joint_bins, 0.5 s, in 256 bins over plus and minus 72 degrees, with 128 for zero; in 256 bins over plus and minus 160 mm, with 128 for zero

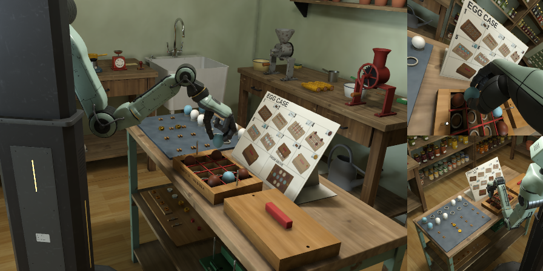R joints 85 15 114 -1 -92 2, 141 -554 136, 1 0 -100, 3 -100 0, 29, tips 19 33 148, 31 80 149, 8 82 150, -13 52 68. Torso joints 709. Base. Camera -1223 -587 674, 93 6 -37, 8 -100 4

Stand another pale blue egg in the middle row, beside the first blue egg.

146 130 123 126 131 130 31 128 129 128 128 128 128 128 128 128 128 128 128 128 128 128 128
